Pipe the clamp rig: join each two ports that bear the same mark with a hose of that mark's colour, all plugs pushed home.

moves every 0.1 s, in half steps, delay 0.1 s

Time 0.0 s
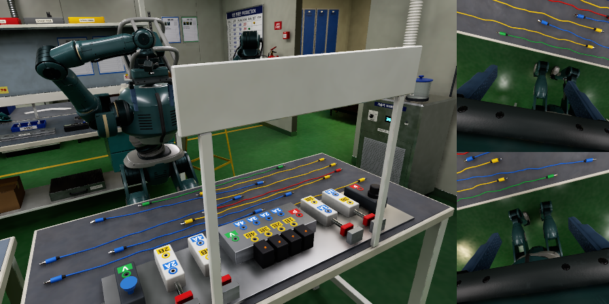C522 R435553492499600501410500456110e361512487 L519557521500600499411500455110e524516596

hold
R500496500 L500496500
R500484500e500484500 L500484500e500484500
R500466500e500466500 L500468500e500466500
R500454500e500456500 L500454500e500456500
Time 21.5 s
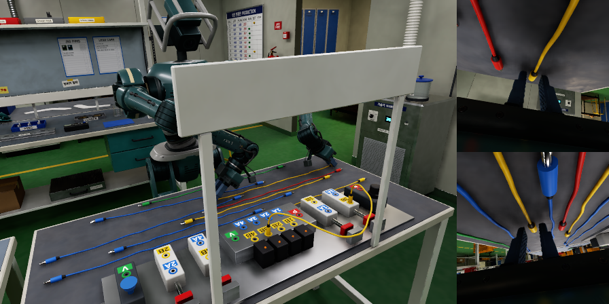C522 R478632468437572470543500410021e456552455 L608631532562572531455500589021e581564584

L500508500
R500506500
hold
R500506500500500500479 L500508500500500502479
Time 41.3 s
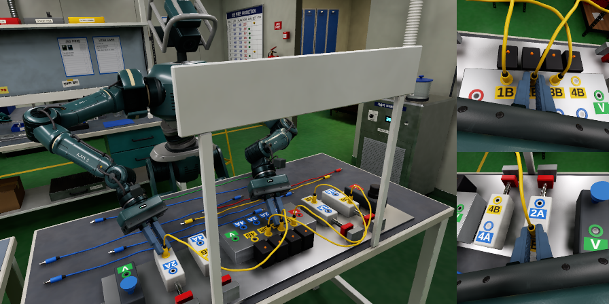C522 R455619390554567449431501427010e365553449 L530617410521566428404499471010e551588516

R497522503 L499524502
R497506503508500506513 L499510502511500501513
R499502502 L499506502
L500494500
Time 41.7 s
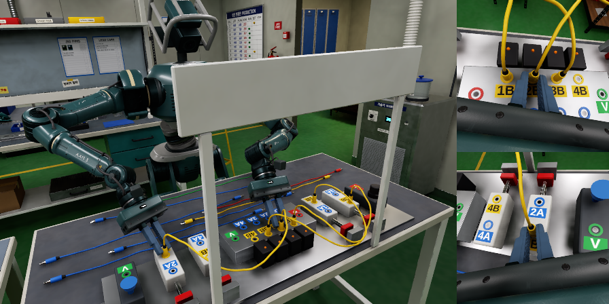C522 R455619390553570451431501427023e364552449 L530618410521569431404500471023e551588516

hold
R498500500
R495496503 L499494504
R488486509 L495486514
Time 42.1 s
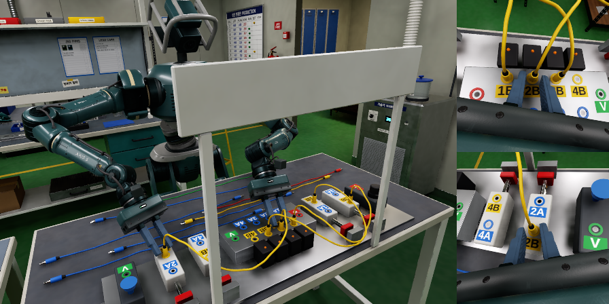C522 R454618391552570452431501428023e364551449 L529617411520570431404500471023e551587516

R480472519501498504500 L492472527502502500500
R469460526500496508500 L489460538506504499500
R459450535501490514500 L484448550515508494500
R452448537504486524507 L479448557522514490507e523464494
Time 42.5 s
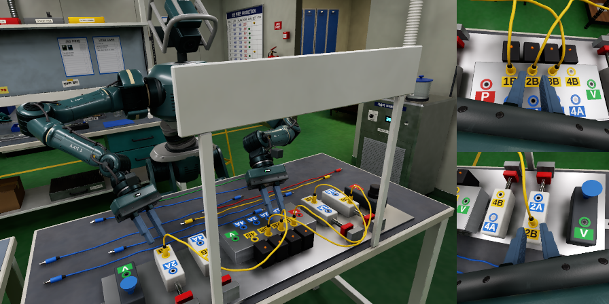C522 R448611396550573454434497425023e357547454 L527610419520573434403503475023e555585517

R442460531504480534500 L473460558532522486500
R434480525504474542500 L468482560539526484500
R428502518505470546500 L463502557545530482500
R425514513506470550500 L460514555549532481500
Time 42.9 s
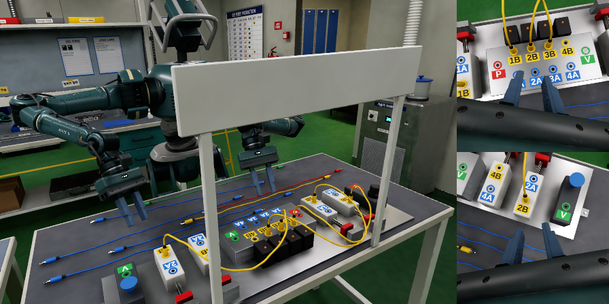C522 R433606402531588465454482413030e352543458 L520605433518587455402520499030e556578514

R422520509507470552500 L460518555550534479500
R421520507505470552500 L460516555548534480500
R421518507504468550500e505488497 L460516553548532480500e476458461
R423516507504468550500 L462518555549532481500e479438458
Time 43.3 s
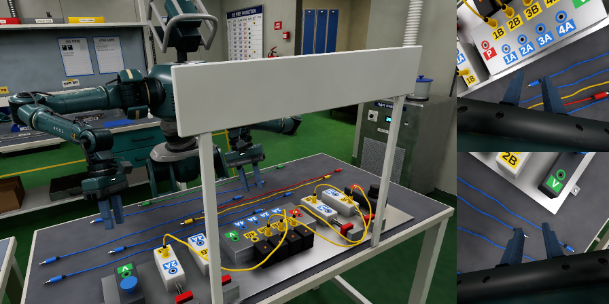C522 R416610404504596473484473405030e352541458 L511608444525595483410529532030e551572506

R425518504504470550500 L466518554549532481500e475430457
R425522506505470552500 L466522552548532480500e465436459
R427528504505470552500 L467526550548532480500e453446460
R429532504505470552500 L469532549549532481500e443454463
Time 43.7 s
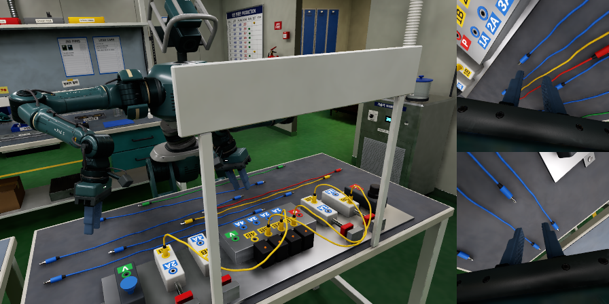C522 R402614405477594474512476404030e354541457 L505613454536593506423526558030e543558497

R431534503506470550500 L470534547547532482500e433458463
R435534502506470550500 L470534547547532480500e424468468
R436534502504472549500e510520491 L472532544545530481500e417482472
R443530502503474545500e506526492 L475528539541528483500e420500479
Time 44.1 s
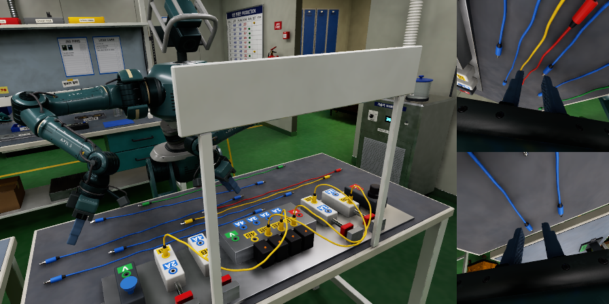C522 R386622406448579469542492410030e356543455 L498621465555579528445509583030e527552490

R457524502502480534500e504526499 L480522528532520488500
R473512501501486522500e502518500 L486514518521514493500
R486506501e499512502 L494508510512508497500
R496502501501498504500
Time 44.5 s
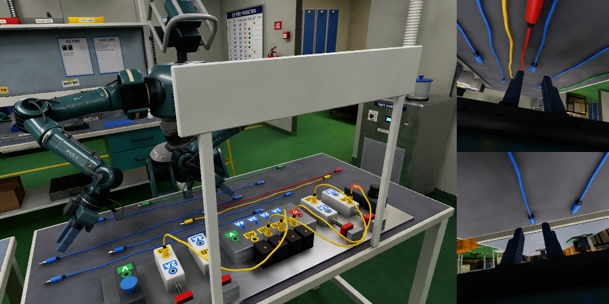C522 R381625406440572465550500414030e356547455 L496623468561572533453500588030e519555489

hold
L500502500
hold
hold
hold
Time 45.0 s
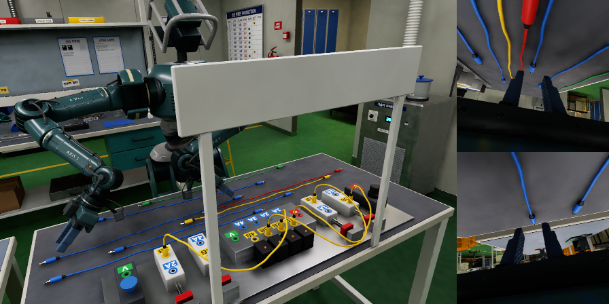C522 R381625406440572465551500414030e357547454 L495623468561572533453500588030e519555489

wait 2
R493506496500502500491 L508506506500498500491
R483514490 L515514511
R478522485500504500500 L524520515500498500500
R476526485500504500500 L527524516500496500500
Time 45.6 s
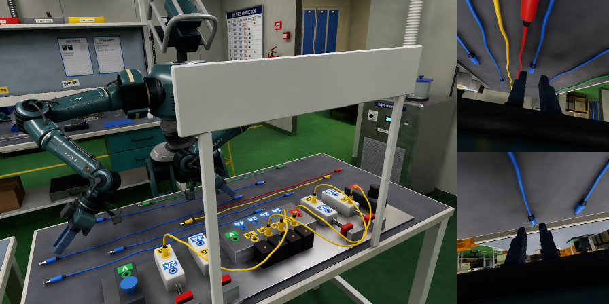C522 R377628404439572466548500413021e357548454 L499626471561572534452500588021e522556490

R483526490500504498500 L522526513
R490526494 L510524506
R495520497 L502520501
R498514500 L500514500
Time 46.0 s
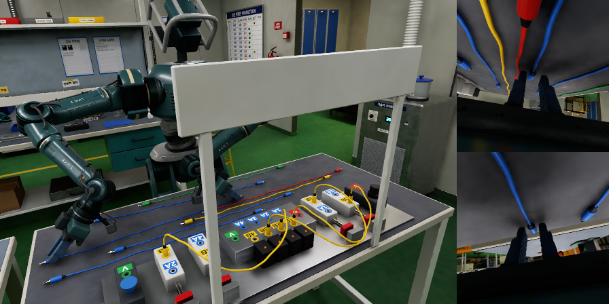C522 R375632402439572467547499412021e357549454 L501631472561572535451500587021e524559490

R500510500 L502508500
hold
R500510500502500500479 L500506500500500500479
hold
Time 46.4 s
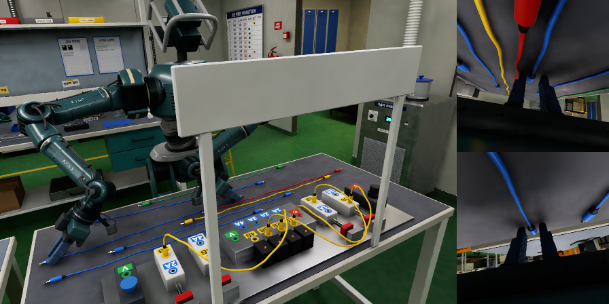C522 R375632403438571467547500412015e358549453 L501631472561571534451500587016e523559490

hold
hold
hold
hold
R503500495501498496500 L503494497499500502500
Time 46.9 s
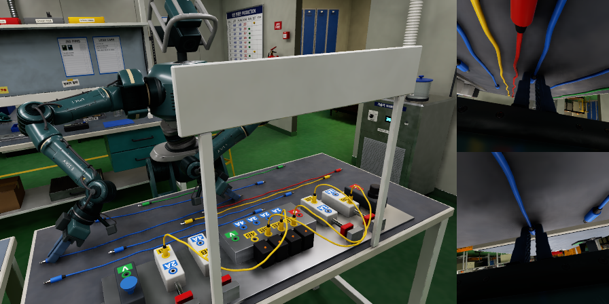C522 R375632403438571467547500412010e358549453 L501631472561571534451500587010e523559490

R505486497500500494500 L503480497497498503500
R508460500498504490500 L503456497493496504500e525456500
R514436507497510486500 L508438500489494507500e531438500
R536430514495514479500 L530430503484490512500e563430513
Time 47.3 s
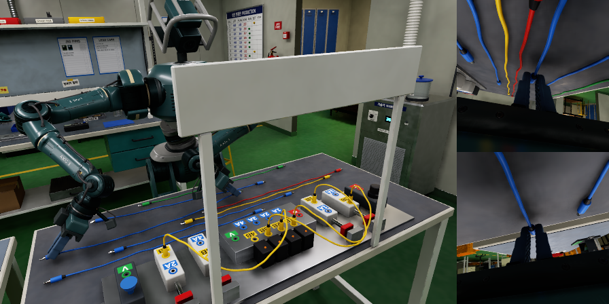C522 R378623403443576469543494410010e354547457 L503621472557576531448504585010e528551490

R562432517495520472500e491490506 L553432507478488518500e599434533
R587434526493526465500 L577434512472484521500
R603434532492528459500e508476492 L592434512469482524500e577466543
R611436532491528457500 L598436512467482525500e631450603
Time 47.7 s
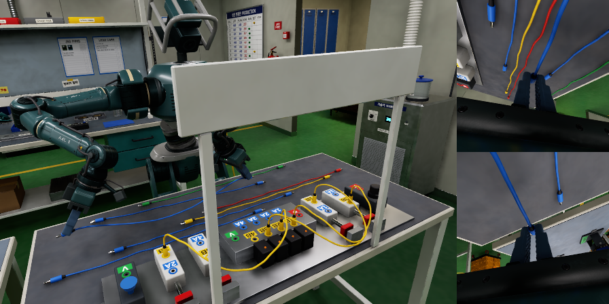C522 R394610408458586472525482405010e353543457 L517609474543588522439511578010e552538501

R613436531491530455500 L600436514464482528500e626456625
R615438531491530455500 L601438510463480526500
R616442528491530455500 L602444503465480525500
R621450521490532453500 L603450493463480526500
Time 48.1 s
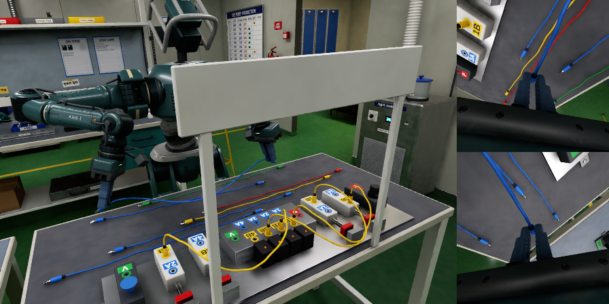C522 R422596415485595472492471405010e358539453 L541594475520598498424517563010e576532529

R626454518490532451500 L605456484461480526500
R628458515490534451500 L606458479462480528500
R629460513490534451500e550484471 L607460475462480528500
R631462510490532451500 L604462472463480526500
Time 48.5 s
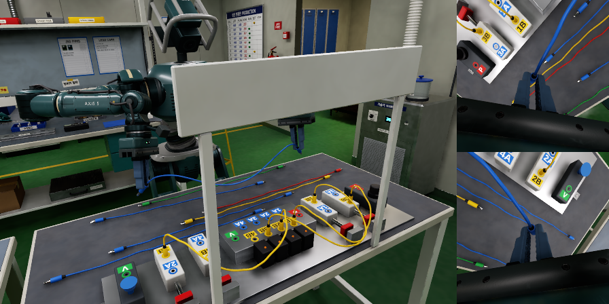C522 R446588418507594466462472412010e368537447 L560586471504597475414516549010e585536555

R630462507490532451500 L603464468463478526500
R628470501493532456500 L596472457469480524500e502508534
R630478494497532462500 L591482444472480521500
R631488490499530465500 L584490431478480520500
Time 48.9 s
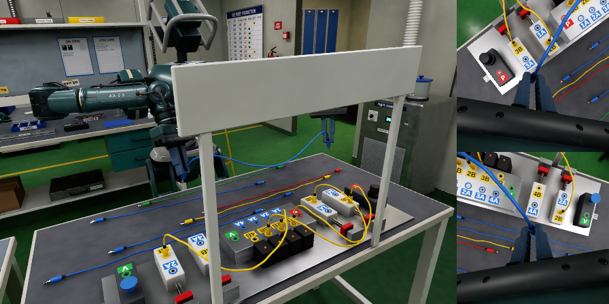C522 R474581418527586458436483425010e384535440 L581579462493588453406509532010e586538563

R629496486502530468500e604506478 L574498426484482518500
R627506487504526476500e614506486 L550506421489486513500
R624514492504520484500e616510493 L521516418492488510500
R620530501506512492500e614518502 L481530418500492506500
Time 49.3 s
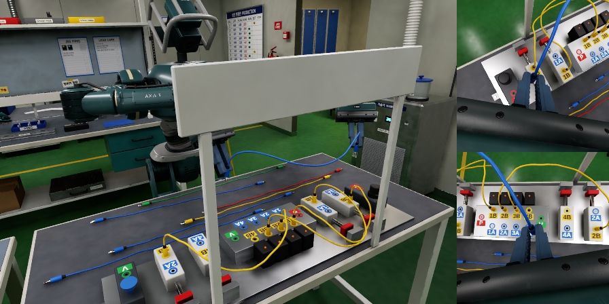C522 R504582416534582454420499440010e408537437 L593581444488582444402500520010e585540550

R612540509506506499500e616522512 L449542420504496501500
R600554520500502500500e601530518 L427554432502498500500
R588560531495500495500e583532520 L421560448494500501500
R569568538487500491500e560534518 L422566468484500504500
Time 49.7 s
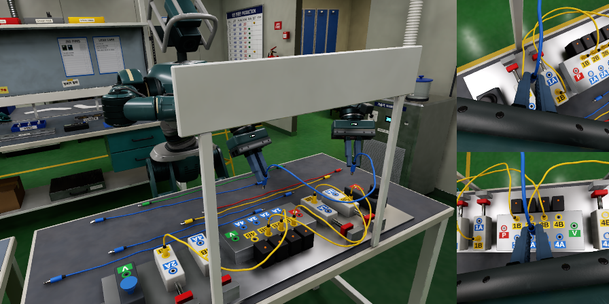C522 R525594421535582454419501441010e430543440 L578593430488581442402499519010e581543537

R551570541483500488500 L430568483480500503500
R533566533481500488500 L449562494478500503500
R518560524484500487500 L467554500481502505500e504526517
R507546513489498490500 L484542502486502503500
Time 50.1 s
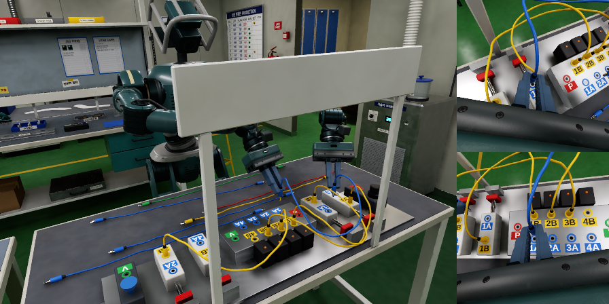C522 R531606427541573445419501441010e437551443 L569604429486572432402499519010e582550540

R502530508493498496500 L492528502492500502500
R499514502 L497514503496500501500
hold
hold
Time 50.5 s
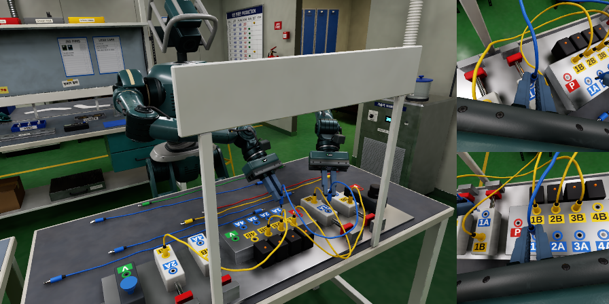C522 R532610428543570443420500440010e437554443 L568608429486570430402499519010e582552541

hold
hold
hold
hold
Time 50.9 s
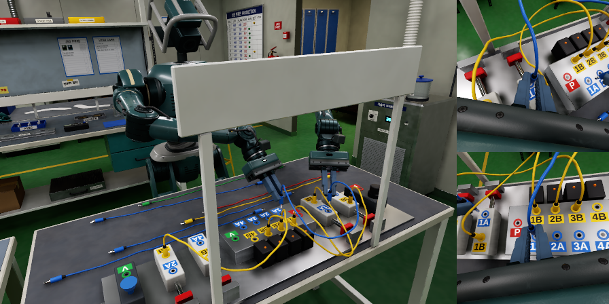C522 R532610428542570443420500440010e437554443 L568608429486570430402499519010e582552541

R500508498 L500506498
R501516498 L499514496
R502522500 L499520496
R500524502 L501524498
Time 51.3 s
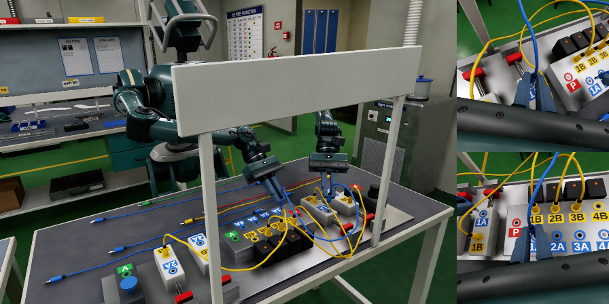C522 R532613428542570443420500441010e437555444 L568610429486570430402499519010e582553540

R498526500 L500524500
R500524500 L498522500
R500514500 L500512500
R500508500 L500506500
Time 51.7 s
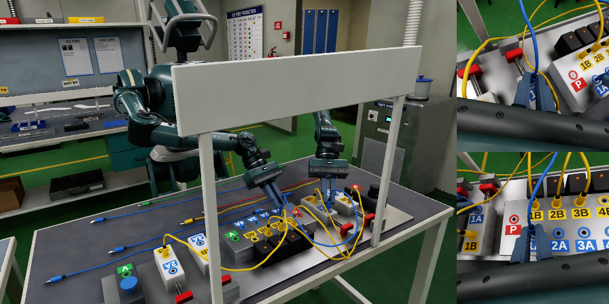C522 R532616428543570443420500441010e438558444 L568614429486569429402499519010e581555539

R500506500500500500500
hold
hold
R500508500 L500504500
R498516500 L500514502
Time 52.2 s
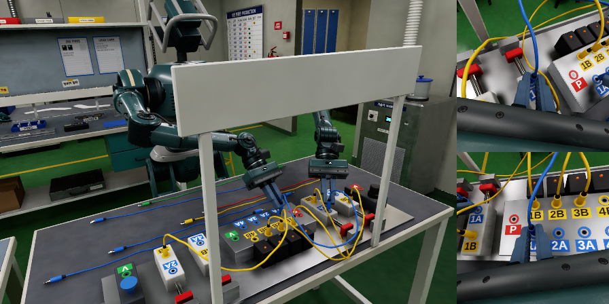C522 R532616428543570442420500441010e438558444 L568614429486569429402499519010e581556539

R498526500 L500522502
R498530500 L500526502
R498528500 L500524502
R498534500 L500530502
